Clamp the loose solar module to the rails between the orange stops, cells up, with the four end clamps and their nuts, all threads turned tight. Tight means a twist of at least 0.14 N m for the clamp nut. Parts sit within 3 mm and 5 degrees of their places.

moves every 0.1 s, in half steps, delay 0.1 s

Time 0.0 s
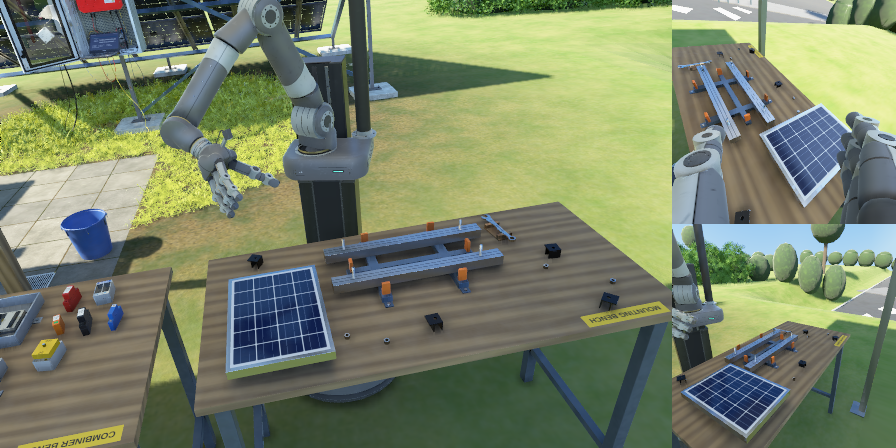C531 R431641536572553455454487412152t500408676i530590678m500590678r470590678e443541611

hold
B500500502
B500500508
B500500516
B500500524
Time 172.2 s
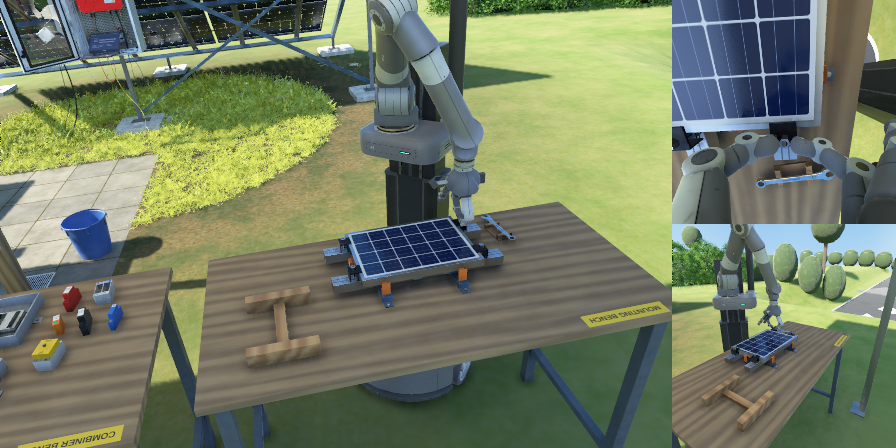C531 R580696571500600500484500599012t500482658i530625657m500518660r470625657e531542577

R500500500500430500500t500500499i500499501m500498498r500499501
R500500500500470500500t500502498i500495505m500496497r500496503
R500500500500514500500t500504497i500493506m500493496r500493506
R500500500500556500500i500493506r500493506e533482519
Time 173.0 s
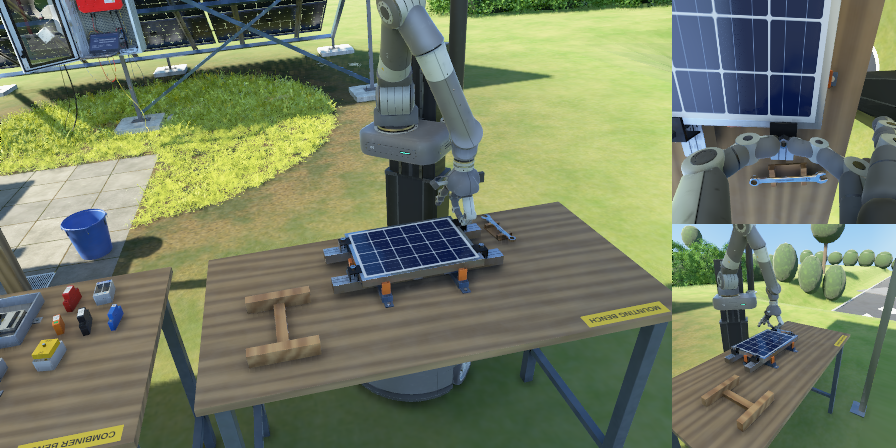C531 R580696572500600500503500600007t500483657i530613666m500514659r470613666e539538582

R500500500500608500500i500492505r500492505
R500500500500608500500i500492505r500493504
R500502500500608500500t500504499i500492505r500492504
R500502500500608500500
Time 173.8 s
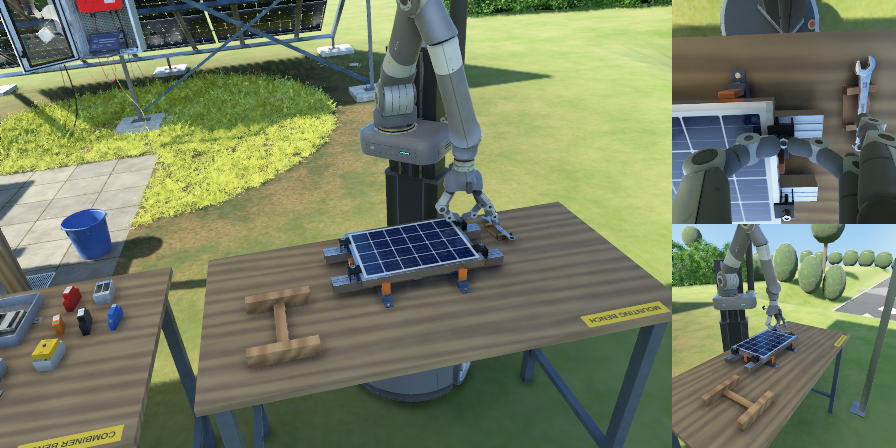C531 R580696571500600500600500498007t500484657i530600675m500514659r470598675e551534588

R500502502500608500500
R500502502500596500500t500502499m500497498
R500502500500578500500t500499500i500500501m500500501r500501499
R500502500500550500500t500498500m500502500
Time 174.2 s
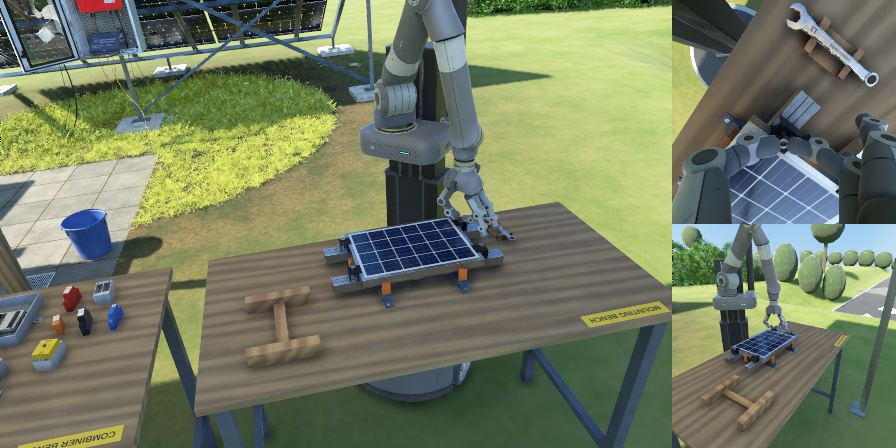C531 R580696571499600500563500422007t500484657i530601674m500514659r470595676e558533592

R500502502500520498500t500497500i500499501m500503500
Rt500496500m500504500r500501500
Rt500494501i500507495m500506500r500510495
Ri500514491r500516491
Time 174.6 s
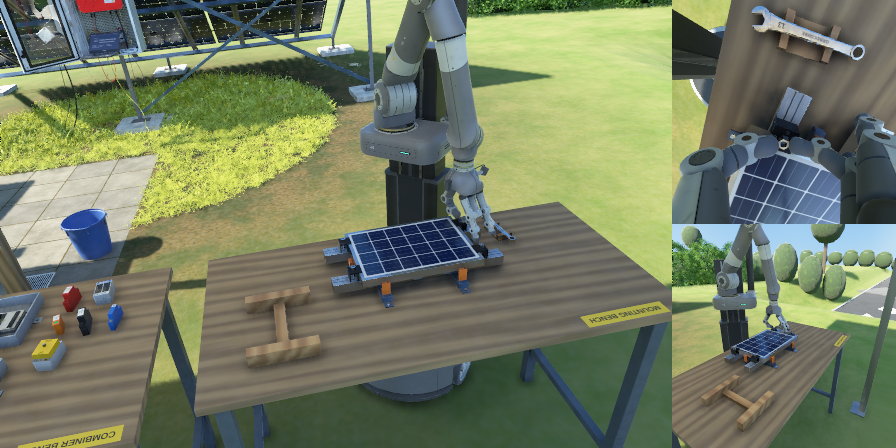C531 R580696571500600500550500413012t500481657i530600675m500517660r470596675e558533592

Rr500516490
R498498500500496502500i500516488r500516489
R498498500500482502500i500512490r500513491
R500498500500462500500r500510493
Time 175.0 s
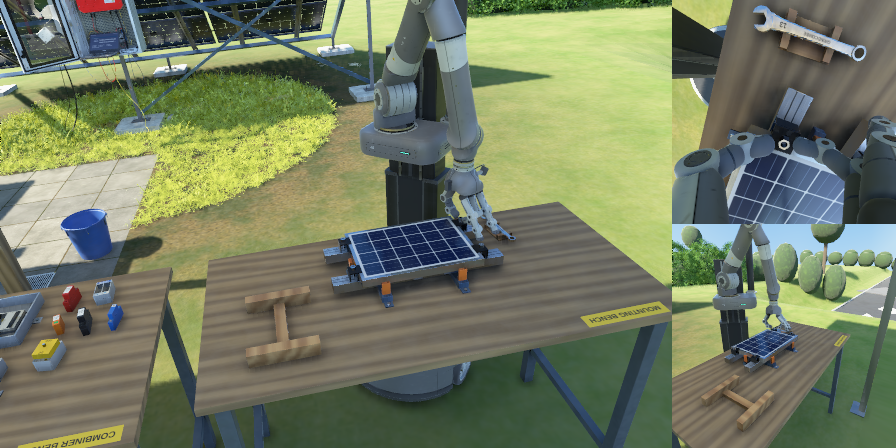C531 R580696571500600500551500414021t500476658i530615666m500521660r470613666e558533592

R498500500502430500500i500508493r500506495
R498500499502404500500i500505496r500503497
R500500498500392500500i500505496
R500500500500390500500r500504496
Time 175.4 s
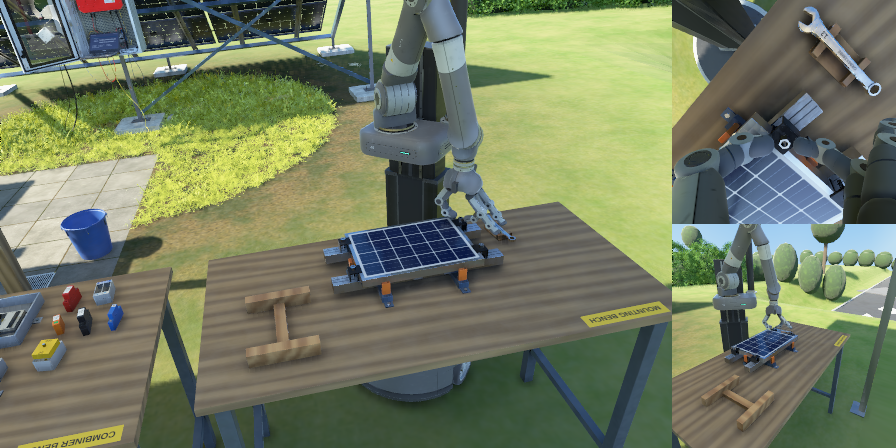C531 R580696571500600501586501449022t500476658i530622659m500521660r470622660e554534590

R500500502500392500500
R500500500500392500500
R500500500500392500500i500502498
R500500500500392500500
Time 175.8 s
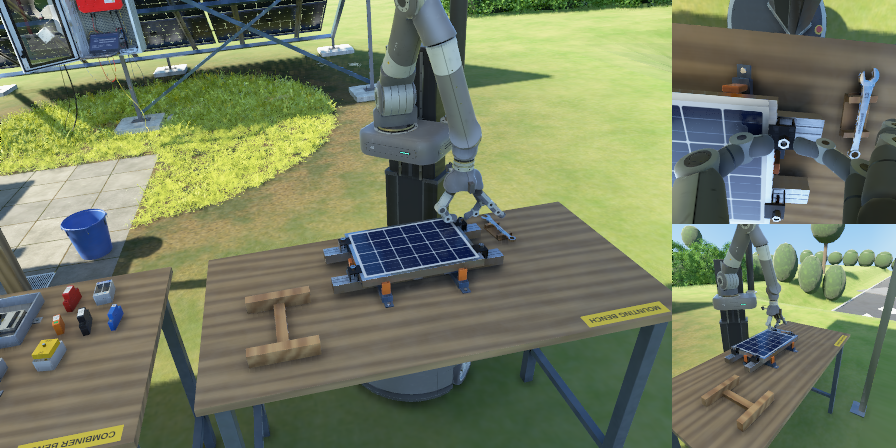C531 R580696571500600500595500531022t500476658i530623658m500521660r470621660e548535586

R498500500502392500500
R498500500502392500500t500505500i500502498m500495501r500503497
R500500498500394500500
R500500500500396500500t500505500m500495500
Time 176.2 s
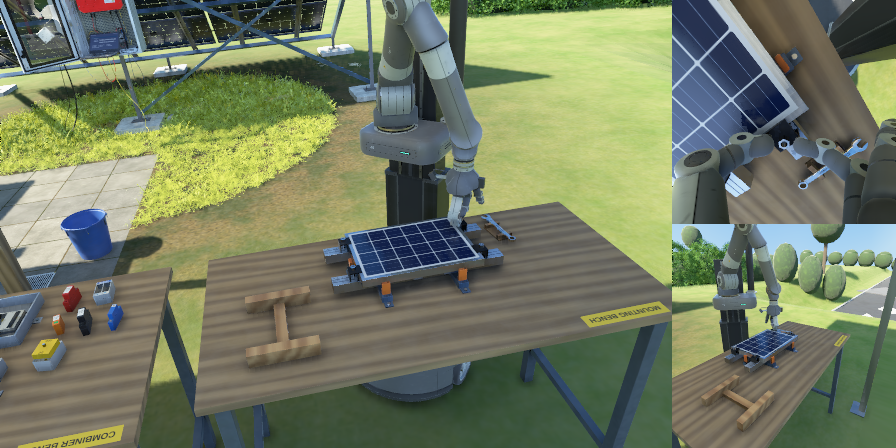C531 R580696571500600501532500595019t500477658i530623659m500520660r470621660e539538581

R502500500500398500500t500504500m500494500
R500500500500400500500t500503500m500494500
R500500500500412500500t500503500m500500499e473512488
R500500500500432500500t500499499m500498498
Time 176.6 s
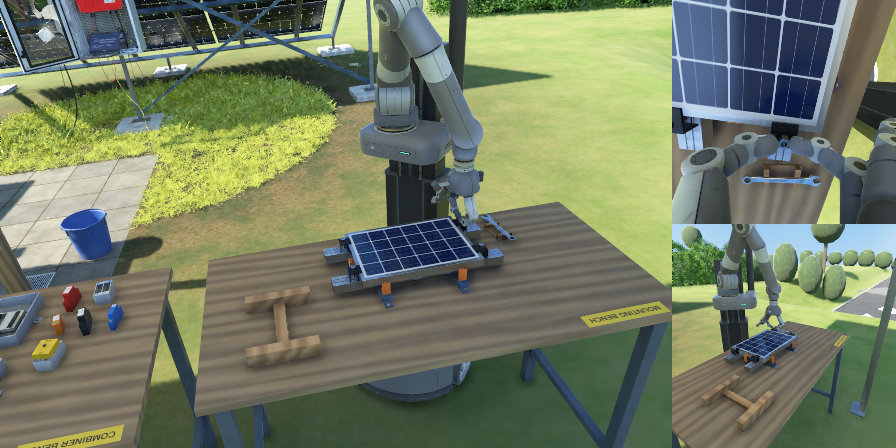C531 R580696571499600500465499594011t500481658i530622659m500515661r470620661e535540579

R500500498500474500500t500501498i500501499m500495497r500503497
R500500500500520500500t500502498i500497502m500492497r500499501
R500500502500562500500t500503498i500493506r500495504e538482520
R502500500500590500500t500503498i500492506m500493496r500493505e553476527
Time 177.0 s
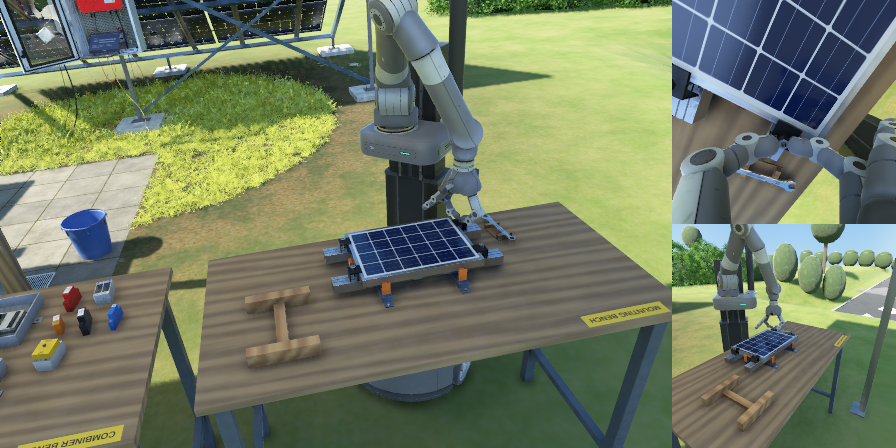C531 R580696571499600500445499584009t500482657i530621661m500514660r470619662e532541578

R502498500500604500500i500494505r500492506
R500500498500608500500t500504499i500495504m500492497r500492505
R500500498500610500500i500494504m500493497r500492505
R500500498500610500500i500496503
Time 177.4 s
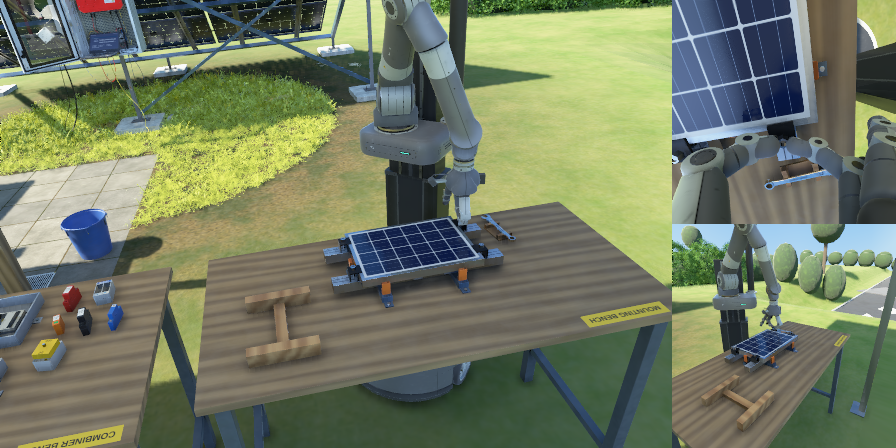C531 R580696572500600500526500596007t500483657i530611668m500513659r470610669e543536584

R500502498500610500500i500498501r500493504
R500502498500610502500m500492496r500493504
R498502499500610502500
R498502499500610500500r500495502
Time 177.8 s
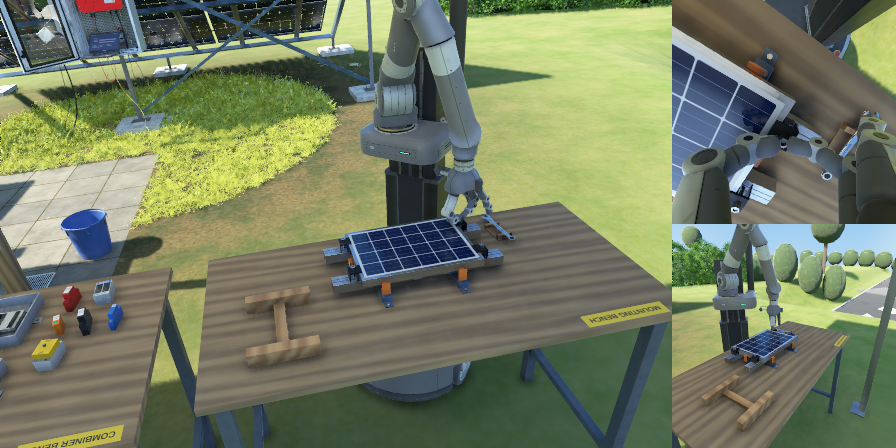C531 R580696571500600500584500554007t500483657i530605672m500513660r470603673e548535587

R498502500500610500500
R498502500500610500500
R498502500500608500500r500497501
R498502500500608500500t500502499i500505497m500493497
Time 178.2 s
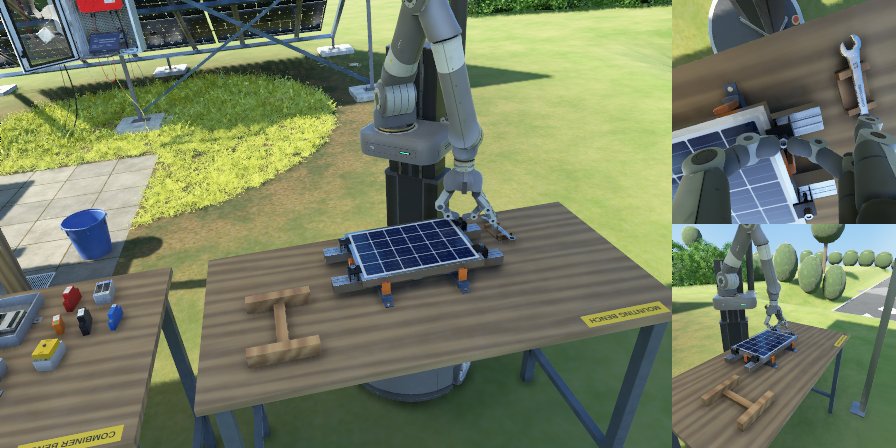C531 R580696571500600500596500473006t500483657i530603673m500513660r470598675e554533591

R498502500500594502500t500501500i500502499m500497499r500499500
R498502500500574502500t500499500i500500501m500501500r500502499
R498502500500544500500t500498500m500502500r500502499
Rt500497500m500503500
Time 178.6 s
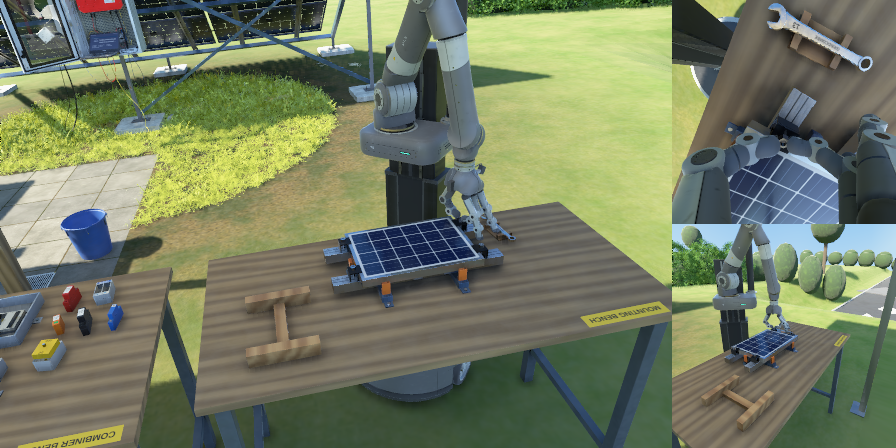C531 R580696571499600500556501417007t500483657i530605672m500514660r470596675e560533594

Rt500495500m500504500
Rt500494500i500509494m500507500r500511494
Ri500510493r500519489
Rt500497501i500516489m500504500r500520488
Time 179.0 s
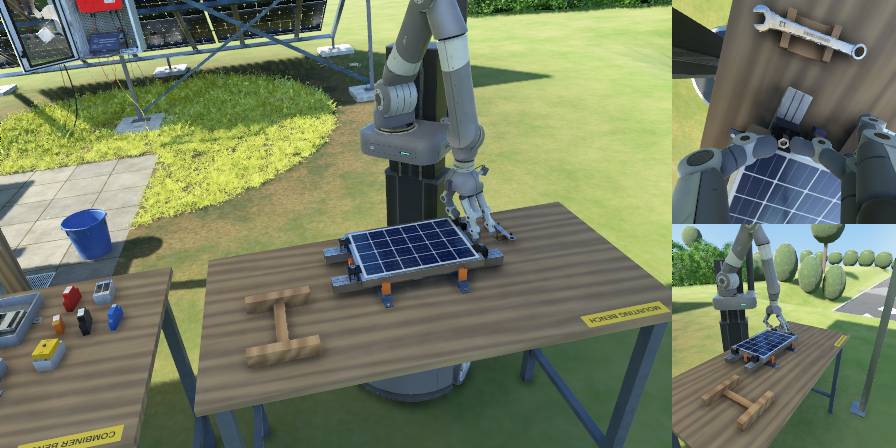C531 R580696571500600500550501413016t500479657i530604673m500518660r470599674e560533593

Ri500509493r500517488
R500500502500488500500i500511491r500510492
R500502502498470500500i500508493r500507494
R499502502500438500500
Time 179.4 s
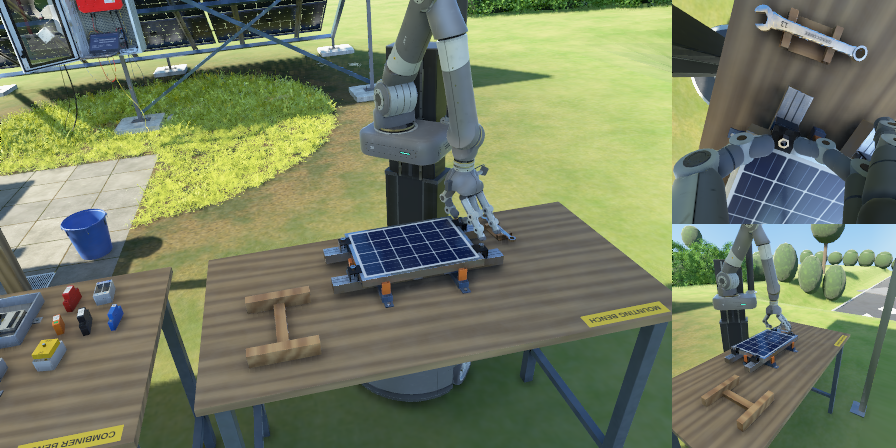C531 R580696571500600500556500417023t500476658i530620661m500522660r470622659e560533593

R499500502500408500500
R498498499500394500500
R500500500500392500500
R502500500500392500500
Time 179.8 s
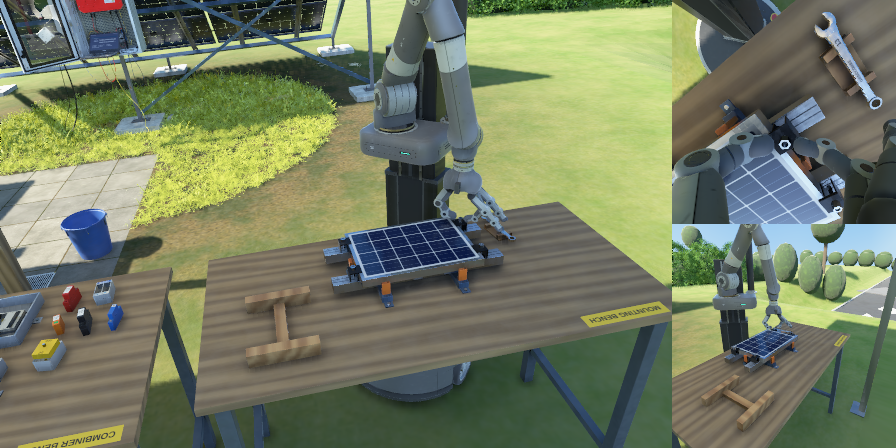C531 R580696572500600500593500463023t500476658i530624657m500522660r470624657e556533591

R500500500500392500500
R500500500500392500500
R498500500500394500500
R500500498500392500500
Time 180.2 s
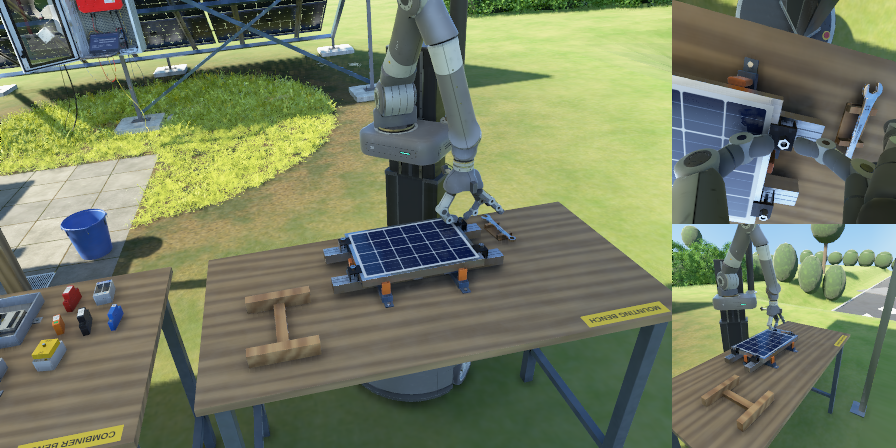C531 R580697572500600500585500553023t500476658i530624657m500522660r470624657e548535587

R500500500500392500500t500503500m500498500
R500500500500392500500t500505500m500495500
R500500500500392502500t500505500
R500500500500394502500t500504500m500495500
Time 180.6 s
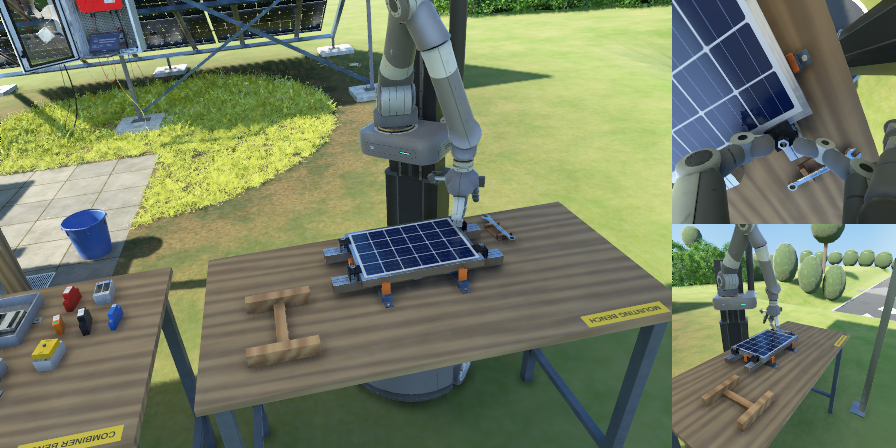C531 R580697572500600500528500596019t500478658i530624657m500520660r470624657e542537584

R500500500500398500500t500503500m500495500
R500500500500410500500t500503500m500495500
R500500500500426500500t500504500m500500499
R500500500500466500500t500500499m500499499
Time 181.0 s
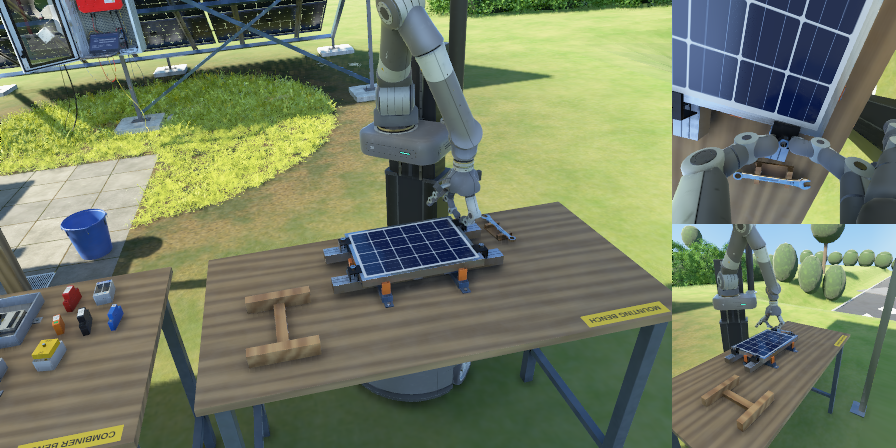C531 R580697572500600500453500588011t500481658i530624657m500515660r470624657e536539580

R500500500500512500500t500501498i500497503m500496497r500497503
R498500500500554500500t500502497i500493506m500492496r500493506
R500500500500586500500i500493506
R500500500500600500500t500504498i500492506m500493497r500492506e531486517
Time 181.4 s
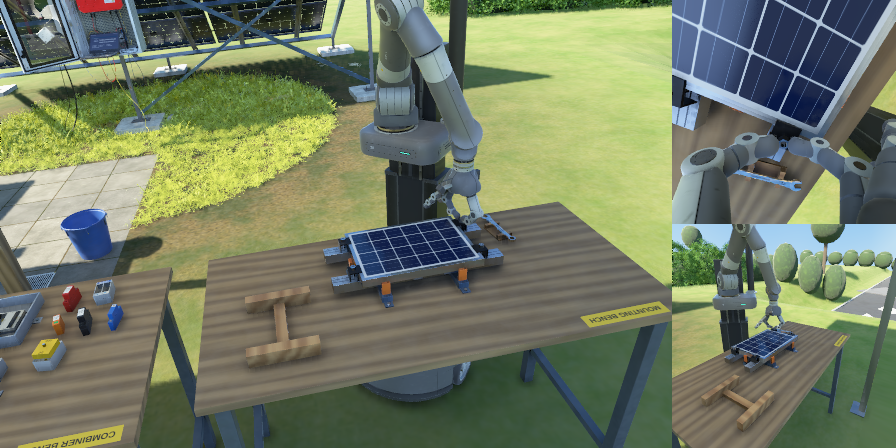C531 R580697571500600500455500589009t500482657i530622659m500514659r470622659e536539580

R500498500500602500500i500492506r500492506
R500498500500604500500i500492506r500492506
R500500500500608500500i500492505m500493497r500492505
R500500500500610500500i500492505r500492505
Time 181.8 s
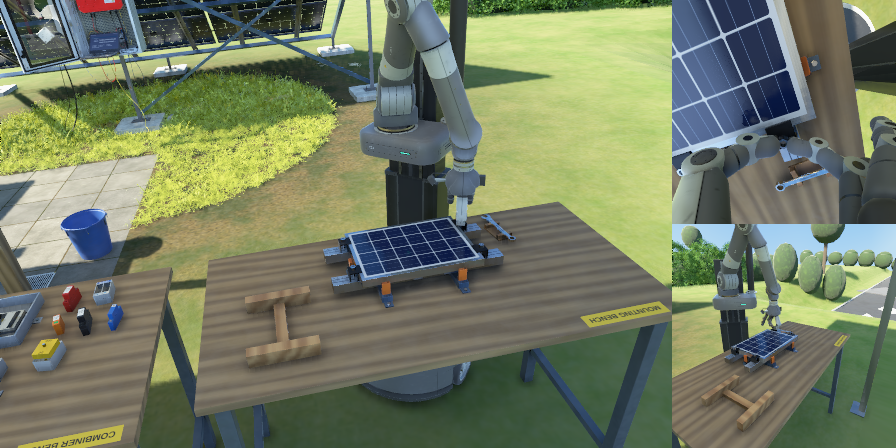C531 R580696572500600500531500595007t500483657i530613666m500514659r470613667e543537584

R500500500500608500500i500492505r500492505
R498502500500608500500i500492505m500493497r500492505
R498502500500608500500i500492505r500493504
R498500500500608500500
